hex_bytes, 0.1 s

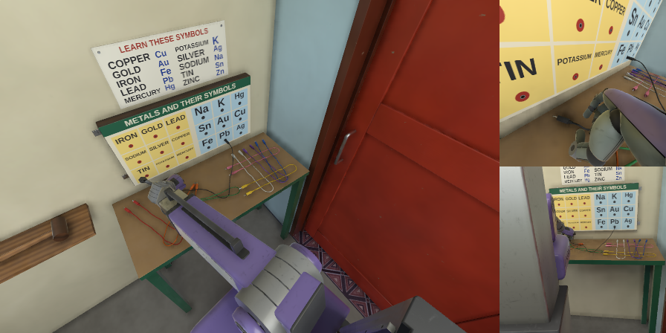R -361 815 604, -44 87 22, 47 2 88, 9, tips 17 28 104, 17 68 106, 6 36 87, -9 31 78, -19 32 71. Base. Camera 855, 0 74 67, 100 0 0

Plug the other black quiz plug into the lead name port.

8248198698197D083BF1080080C800800800800800800800800800800800800800800800800
